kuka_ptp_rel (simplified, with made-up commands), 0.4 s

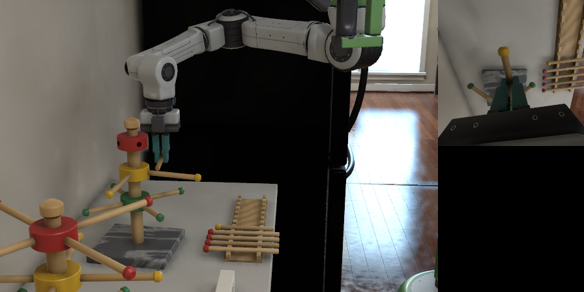R joints 57 95 -103 93 -86 77 142, 808 -83 199, 0 -1 -100, -96 28 0, 11. Torso joints 452. Base. Camera 1017 1441 671, -22 -93 -28, -97 23 -1

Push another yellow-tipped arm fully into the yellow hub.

PTP_REL {A1 -2.24, A2 -0.08, A3 0.26, A4 -5.61, A5 1.43, A6 0.80, A7 3.73}
GRIP(0.0)
